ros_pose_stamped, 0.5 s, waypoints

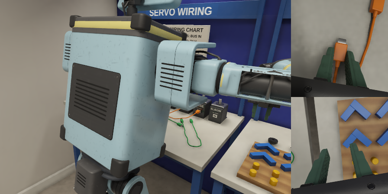R 394 -405 222, 30 5 -95, 14 -99 -1, 36. L 476 528 21, 15 48 -87, 95 -31 0, 20. Base. Camera -494 -508 566, 73 60 -34, 64 -77 2
right_pose: {position: {x: 0.3943, y: -0.4050, z: 0.2217}, orientation: {x: -0.986, y: -0.067, z: -0.155, w: 0.014}}
right_gripper: {position: 0.0362}
left_pose: {position: {x: 0.4756, y: 0.5278, z: 0.0205}, orientation: {x: -0.781, y: -0.568, z: -0.209, w: 0.153}}
left_gripper: {position: 0.0197}
base: {forward: 0.0000, left: 0.0000, turn_left: 0.000}

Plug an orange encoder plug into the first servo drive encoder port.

right_pose: {position: {x: 0.3942, y: -0.4050, z: 0.2218}, orientation: {x: -0.986, y: -0.067, z: -0.155, w: 0.014}}
left_pose: {position: {x: 0.4743, y: 0.5221, z: 0.0669}, orientation: {x: -0.781, y: -0.568, z: -0.210, w: 0.153}}
left_gripper: {position: 0.0000}
base: {forward: 0.0002, left: 0.0000, turn_left: 0.000}
